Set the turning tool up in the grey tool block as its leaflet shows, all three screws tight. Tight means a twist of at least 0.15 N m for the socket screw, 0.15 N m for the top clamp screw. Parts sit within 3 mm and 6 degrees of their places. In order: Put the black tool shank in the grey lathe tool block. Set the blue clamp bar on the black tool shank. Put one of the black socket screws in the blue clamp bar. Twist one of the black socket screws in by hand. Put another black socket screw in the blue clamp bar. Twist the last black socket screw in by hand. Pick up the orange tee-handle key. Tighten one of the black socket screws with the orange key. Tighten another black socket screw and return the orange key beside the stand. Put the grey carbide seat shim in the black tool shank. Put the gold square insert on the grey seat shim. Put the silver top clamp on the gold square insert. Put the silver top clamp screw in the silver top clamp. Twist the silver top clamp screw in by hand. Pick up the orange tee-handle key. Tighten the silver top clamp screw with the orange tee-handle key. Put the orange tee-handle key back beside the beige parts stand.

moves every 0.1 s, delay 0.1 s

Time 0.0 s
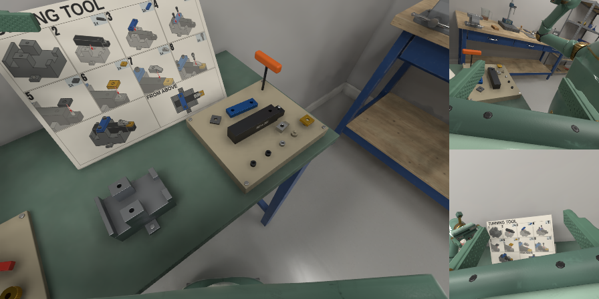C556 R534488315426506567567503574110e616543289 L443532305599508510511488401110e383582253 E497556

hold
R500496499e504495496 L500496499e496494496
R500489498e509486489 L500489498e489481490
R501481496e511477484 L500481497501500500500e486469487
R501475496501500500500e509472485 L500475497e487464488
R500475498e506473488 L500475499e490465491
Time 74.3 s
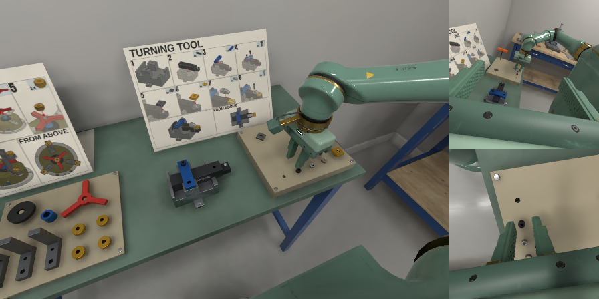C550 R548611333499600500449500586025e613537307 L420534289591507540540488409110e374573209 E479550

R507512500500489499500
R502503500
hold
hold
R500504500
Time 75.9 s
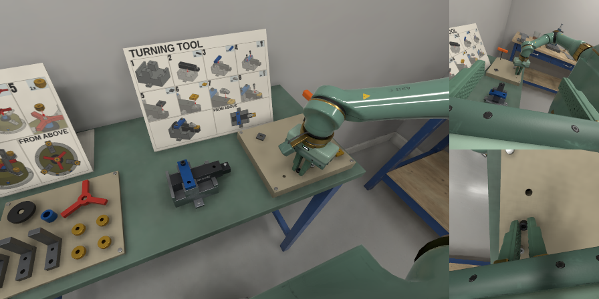C550 R552621333500600500433500574012e614540306 L421534289591507540540488409110e374573209 E479550

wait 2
R501498499
R501490499
R499480500e504490497
R497476499500499500500
R493474498500498500500
R485469497499496500500
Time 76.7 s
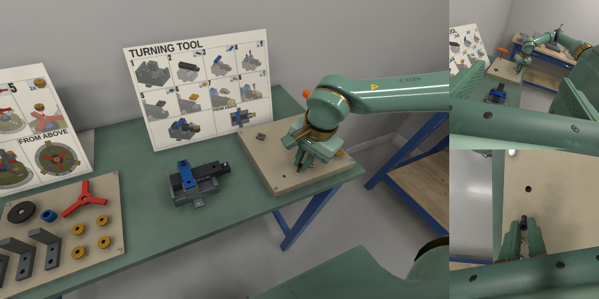C550 R552614333500600500432500574012e615537305 L421534289591507540540488409110e374573209 E479550

R476466495499493500500
R466474492500489500500
R459485490500485500500
R454493490500484500500
R452497490500484501500
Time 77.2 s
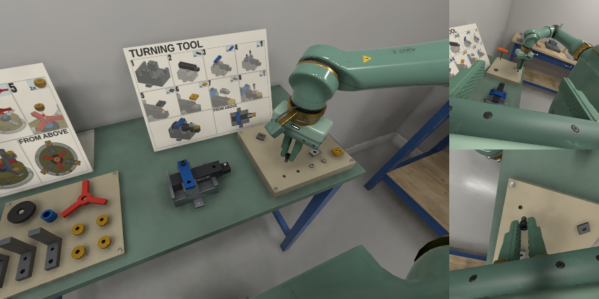C550 R537601329500600500421500561012e606531313 L421534289591507540540488409110e374573209 E479550

R452499489500484501500
R452500488500484501500
R452500489500484501500
R452500489500483501500
R451500489500483501500
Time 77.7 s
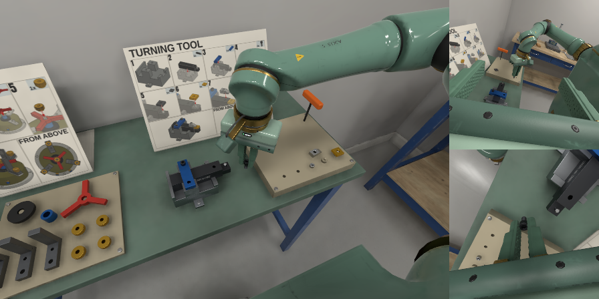C550 R511600323501600500406501535012e582529326 L421534289591508540540488409110e374572209 E479550

R451501489500484501500
R453503490500485501500
R457504491500486501500
R466504492500488501500
R476504495500492501500
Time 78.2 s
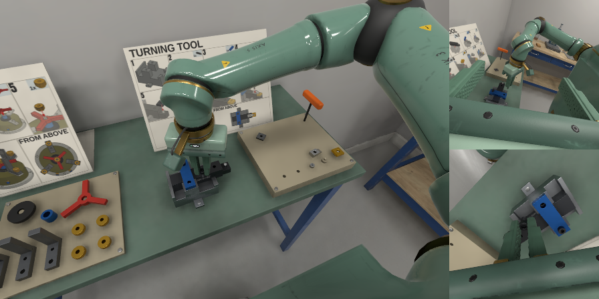C550 R485601317501600500400501506012e555529330 L421534289591508540540488409110e375572209 E479550

R488503498500496501500
hold
hold
hold
hold
